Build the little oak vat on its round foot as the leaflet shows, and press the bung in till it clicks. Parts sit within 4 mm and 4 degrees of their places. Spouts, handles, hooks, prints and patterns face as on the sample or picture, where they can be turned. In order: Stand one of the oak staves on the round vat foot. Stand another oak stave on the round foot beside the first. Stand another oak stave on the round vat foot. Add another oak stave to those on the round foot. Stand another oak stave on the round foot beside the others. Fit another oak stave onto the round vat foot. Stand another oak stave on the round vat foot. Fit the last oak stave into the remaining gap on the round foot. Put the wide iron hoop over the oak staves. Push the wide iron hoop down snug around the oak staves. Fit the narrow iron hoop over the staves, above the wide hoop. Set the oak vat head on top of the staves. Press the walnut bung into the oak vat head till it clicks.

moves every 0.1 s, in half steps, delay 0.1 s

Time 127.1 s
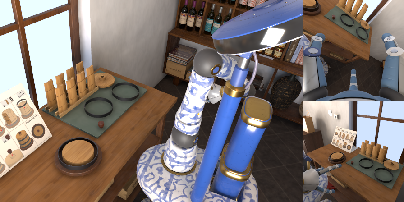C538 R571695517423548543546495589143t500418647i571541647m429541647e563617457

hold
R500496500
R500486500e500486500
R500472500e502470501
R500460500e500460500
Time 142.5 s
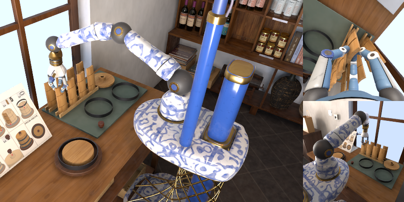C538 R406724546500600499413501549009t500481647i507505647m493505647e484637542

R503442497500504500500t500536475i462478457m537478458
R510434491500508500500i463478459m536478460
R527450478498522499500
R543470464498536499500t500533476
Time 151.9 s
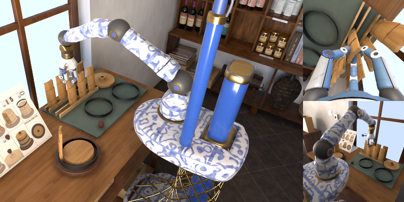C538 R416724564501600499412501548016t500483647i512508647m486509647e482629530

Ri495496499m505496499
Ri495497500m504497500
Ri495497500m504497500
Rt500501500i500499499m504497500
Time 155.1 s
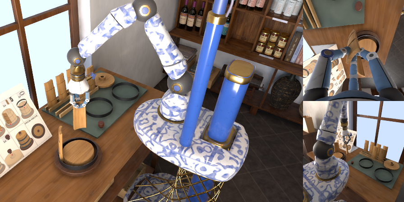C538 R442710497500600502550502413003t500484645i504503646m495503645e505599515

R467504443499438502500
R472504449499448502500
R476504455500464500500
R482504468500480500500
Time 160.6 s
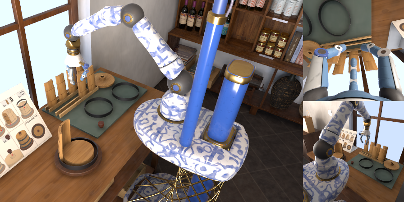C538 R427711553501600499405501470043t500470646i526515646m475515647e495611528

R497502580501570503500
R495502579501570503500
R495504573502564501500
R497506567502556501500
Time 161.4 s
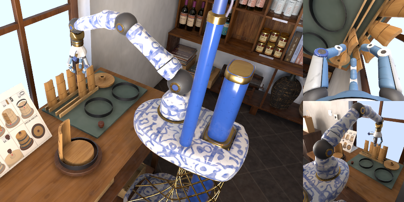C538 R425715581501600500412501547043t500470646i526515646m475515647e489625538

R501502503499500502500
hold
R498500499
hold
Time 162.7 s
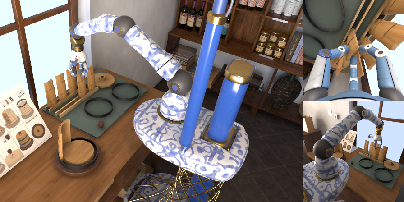C538 R425723582500600500412500548028t500479646i520512646m482511647e487629540

R503502499t500505500i496498500m505497500
Rt500505500i496497500m505497500
Rt500499500i496497500m505497500
Ri496497500m505496500
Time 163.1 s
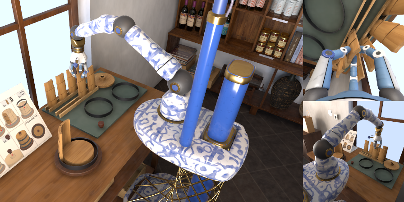C538 R425724582500600500412500548019t500483647i516510647m486509647e487629540

Ri495496499m505496499
Ri495497499m506496499
Ri495497500m506496499
Ri496497500
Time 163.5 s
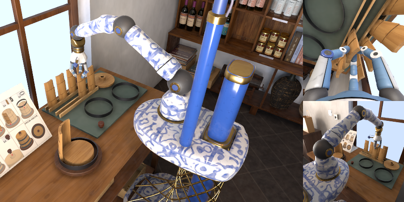C538 R425724582500600500412500547012t500481647i511507647m492506647e487629540

R502496501i496497500m500499499
R502480501i495497499
R501460498t500507497i492495495m509494495
R502440494498498499500t500521489i477486481m526485481
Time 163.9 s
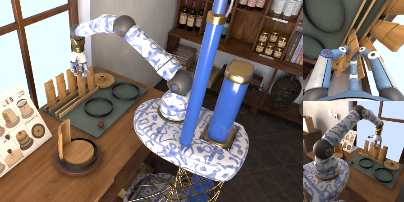C538 R425722582500600500412500547009t500480647i508505647m493505647e487628539

R505434487499492497500t500532479i466480464m537478463
R511450470501476498500t500535476i463479459m539477456
R517472447500462500500m538478457
R525488426498448499500
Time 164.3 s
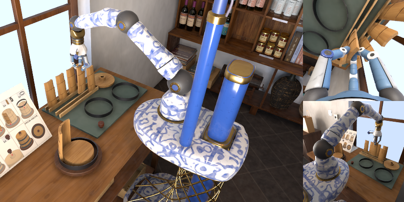C538 R426710578500600500408501540003t500483646i506503645m496503646e491621536

R531496414499436497500
R532500405501430498500
R532500405501430498500
R532500405499430497500
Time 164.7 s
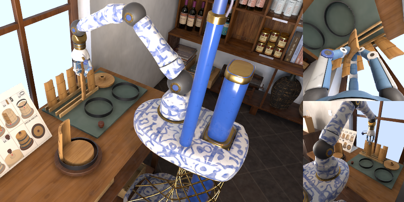C538 R433709560501600500400501496003t500483646i505503645m496503646e498609529

R532498405499430497500
R533498403499430497500
R532500405499432497500
R532500405501430498500
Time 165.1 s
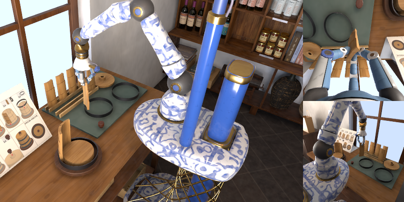C538 R439709542501600501413502451003t500483646i505503645m496503646e505601522

R530500405501430498500
R529500402499430497500
R524500404499432497500
R511502406500432500500
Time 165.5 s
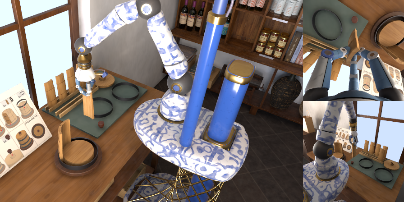C538 R447709519501600502456503410003t500483646i505503645m496503646e510596516

R498504406500432500500
R486506410501434498500
R477506417501440498500e471514479
R478506432498456499500e473514480
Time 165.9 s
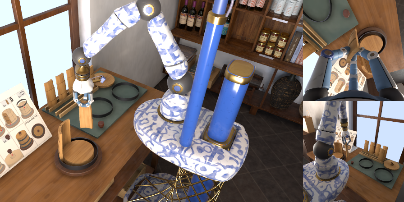C538 R447710499500600504506504400003t500483646i505503645m496503646e509596511

R485508448497474501500e480512486
R490504469499488502500
R496502488
hold
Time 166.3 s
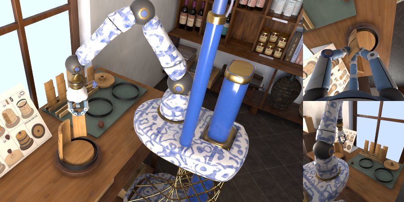C538 R444712487500600503529503404003t500483646i505503645m496503646e504599508

R500498500
hold
hold
hold
R490508492501504503500
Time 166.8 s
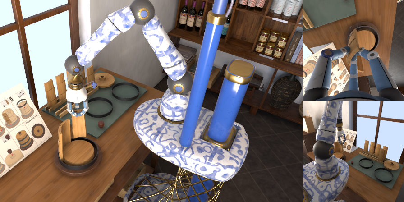C538 R444712487499600503529503404003t500483646i505503645m496503646e504599508

R481518487503506503500
R484526490
R494528498500502500500
R500526500
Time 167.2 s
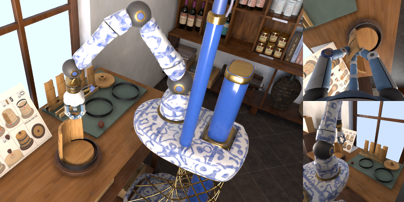C538 R441715485498600505526505404003t500483646i505503645m496503646e500601506

R498524499
R498522499
R500518500
R502510501
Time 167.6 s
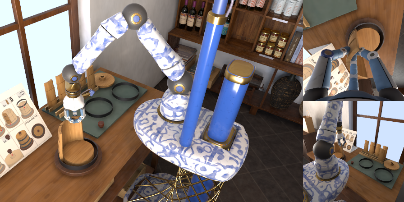C538 R441721485499600504526504403003t500483646i505503645m496503646e497604506

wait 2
R500502500t500526484i470483472m531482470
Rt500509496i488493493m512493492
R500500500t500499500i500500501m499500500
Rt500499500i501501500
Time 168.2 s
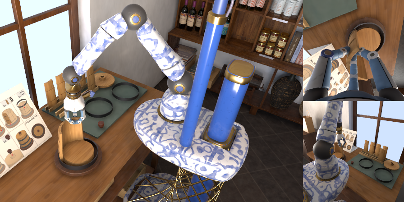C538 R441722485498600504525505403004t500482646i506503646m496503646e497604506

Rt500499499i501501499m499501499
R500498500t500499499i501501499m499501499
R500496500t500495500i506503500m495503500
R500492500t500487500i514508500m485508500
R500478500t500485501i516509501m482509501
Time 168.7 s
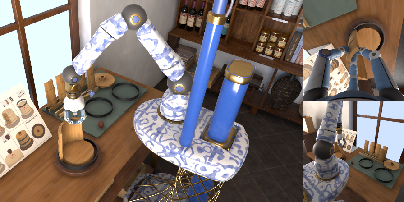C538 R441722485498600504526505403011t500479646i509505646m493505646e497604506

R500460500t500491501
R501446504500504500500t500498501
R500442513500508500500t500503500i503502500m496502500
R500458536500522500500t500504500i502501500
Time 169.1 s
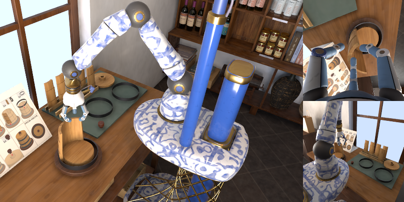C538 R441714485498600504524505403044t500466647i524514647m476514647e501601506

R498482563500536500500
R495496590498552499500t500502500
R494502609498564499500
R495504618498568499500
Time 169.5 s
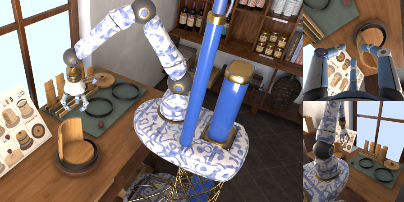C538 R440708495499600504505504400044t500470647i525514647m474515647e505598510

R495504618500570500500
R495504619500570500500
R494504617500568500500
R495504619499570502500
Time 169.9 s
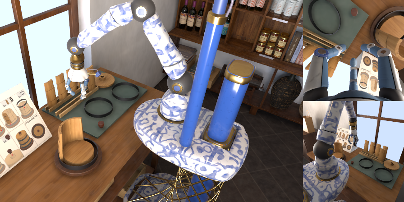C538 R439709523501600503449503414043t500470647i525515647m474515647e505600517

R495504618499570502500
R496504616499568502500
R494504615502568501500
R495504618502570501500
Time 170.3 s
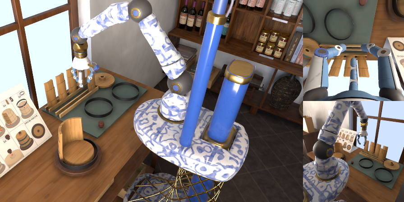C538 R437710548502600501413502452043t500470647i525515647m474515647e502604526

R495504618501570503500
R495504618501568503500
R496504616501568503500
R495504613501566503500
